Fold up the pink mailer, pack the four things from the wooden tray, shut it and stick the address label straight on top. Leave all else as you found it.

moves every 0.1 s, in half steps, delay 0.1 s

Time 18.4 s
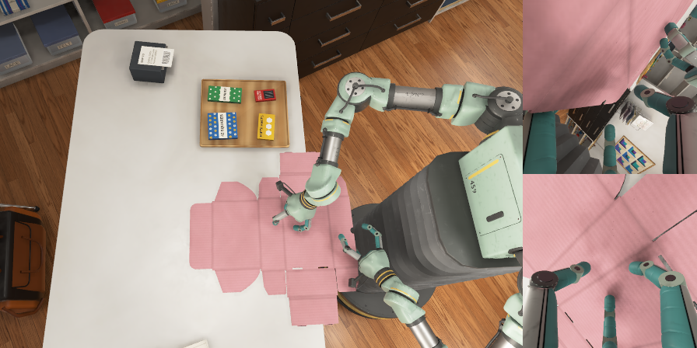C569 R543806329471595488587531538064t500460647i534520647m465520647e582730400 L594808316461546580412456483079t500548647i541476647m459476647e658779212

hold
hold
hold
hold
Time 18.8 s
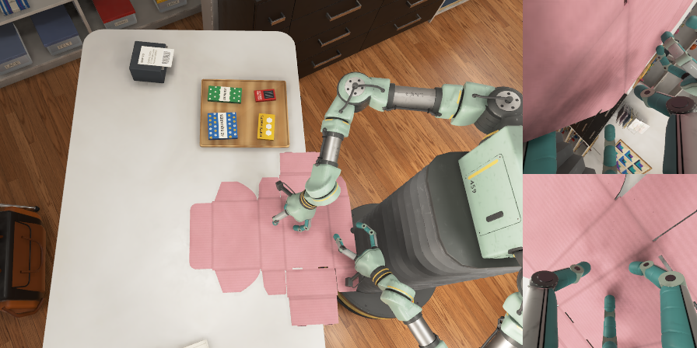C569 R543805329471595488587531537064t500460647i534520647m465520647e582730400 L593808316460545579413455481079t500548647i541476647m459476647e658780213

hold
R502498502 L500496504
R502498502
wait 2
R502506502
R502516502 L504494502
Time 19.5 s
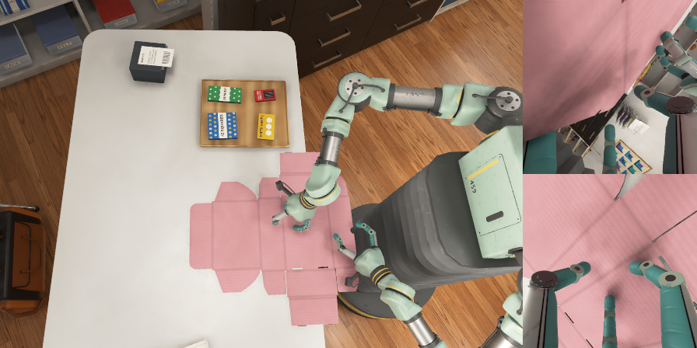C569 R543806329471595488587531537064t500460647i534520647m465520647e582730401 L593808317460546579413455481079t500548647i541476647m459476647e658780213

R502524502 L508480503
R502530502 L512464503
R500530504 L512454503498500498500
Rm500502501 L506448502
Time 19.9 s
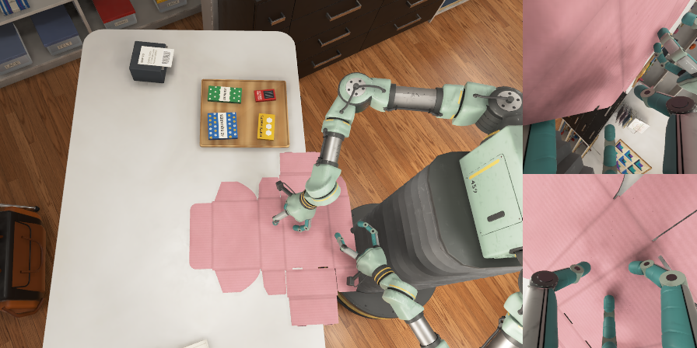C569 R543806329471595488587531537063t500460647i535518646m465518645e582731400 L594805317460545579413455481079t500548647i542476647m459476647e658780213

L498446504496500498500
R498528502i500503502m501504502 L492446505494504498500
Ri499504502 L486446505492508497500i498501500e440472494
Rm501505503 L480446503492512495500i496502500e429462489
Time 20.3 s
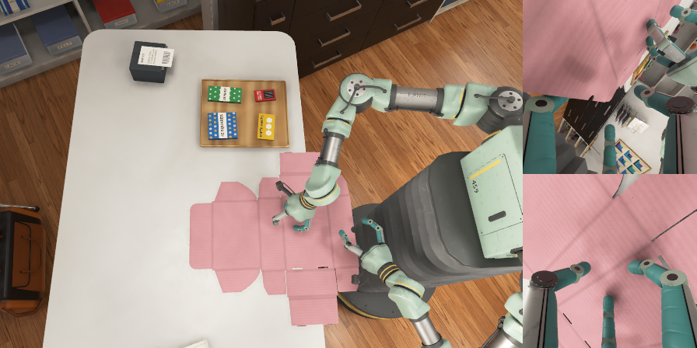C569 R543806329472595488587531538063t500460647i535518645m465518645e582731400 L594797318461548579412456483082t500548647i545474647m459476647e653778213

Ri499504503 L472448502492514495500i494504500
Ri498504502m500506503 L464452501492516497500
Ri498505502 L458458503494518500500i493506500
Ri497505502m499507503 L454462503496518500500i493507500
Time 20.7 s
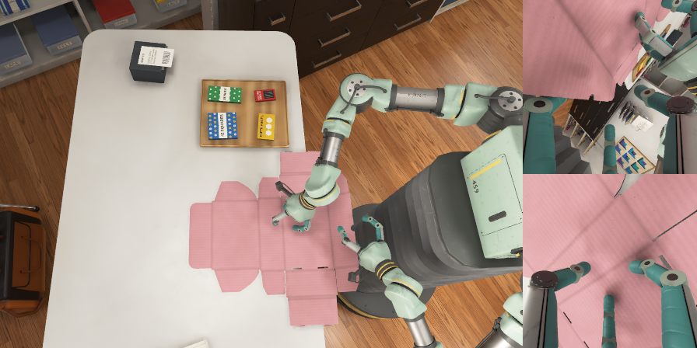C569 R543806329472595488587531538063t500460647i536519646m466518645e582731400 L591789318468552579410458491083t500548647i545471647m459476647e641772211

L450468500498514500500i492509500
Rm499507503 L446474500500510500500i492510499
Ri497505503m499508503 L446482500500506502500i492511499
L444488500i492511499
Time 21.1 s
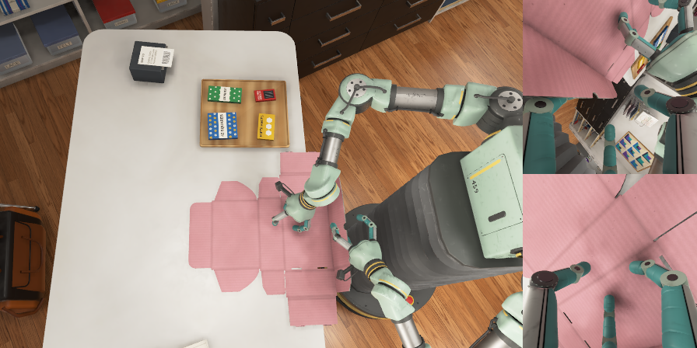C569 R543806329472595488587531538064t500460647i536520646m466519646e582731400 L583785318475553581409459499082t500548647i543472647m459476647e633767212

L444496498i493511499
Rm499508503 L442504498
L444512498i497509499
L446520498i499508500
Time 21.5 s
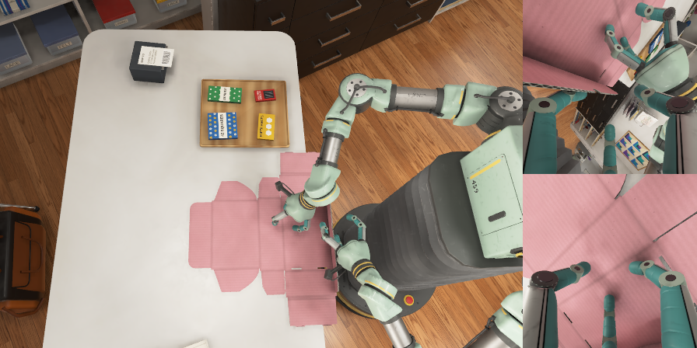C569 R542806329472595488587531538064t500460647i535520647m466519647e582730400 L575784317475553581409458500076t500548647i536477646m459476647e629765214

Rm498509502 L450526498i502507500
L456530499i504506500
L468524500i505504500
Rm498509501 L480516499i506503500
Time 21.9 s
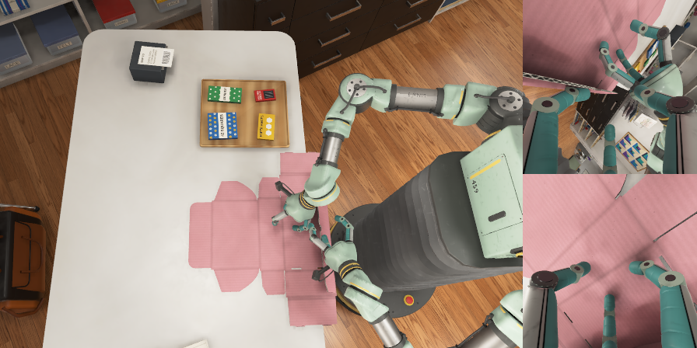C569 R542806329472595488587531538064t500460647i535520647m466519647e582730400 L567788317475553581409458500074t500548647i535480646m459476647e626766216

Li508502501
Ri498504501 Li510501501
Li511501501
Rm498510501 Li513500501
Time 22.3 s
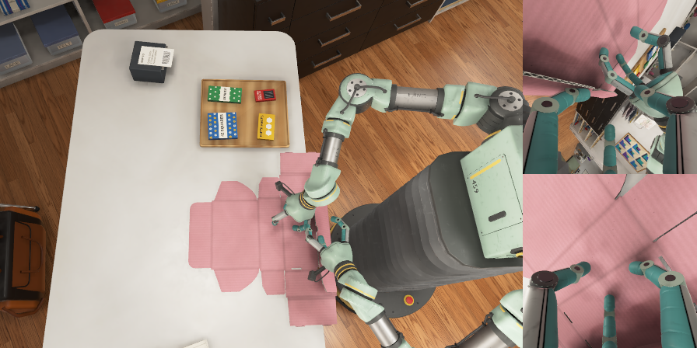C569 R542806329471595488587531537064t500460647i535520647m465519647e582730399 L566789317475553581409458500074t500548647i534479646m459476647e626766217

Li514500501
L500502500i515499501
L522486502i516499501
L550470502i517499501
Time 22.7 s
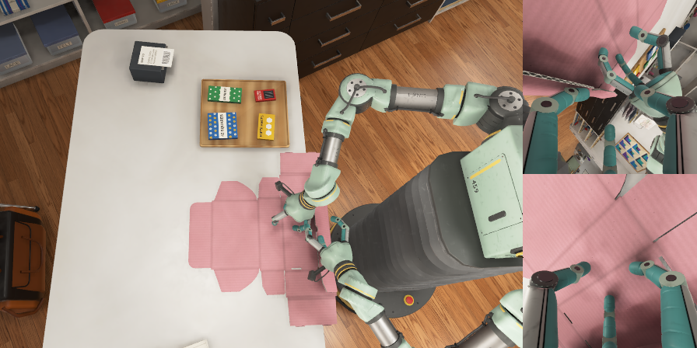C569 R542806329471595488587531537064t500460647i534520646m465519646e582731399 L567788317475553581409458500076t500548647i537479646m459476647e626766216

Rm499510502 L578468502i515498500
L594480503
L600504505500494500500
Rm499510502 L594522507500488500500i502500500
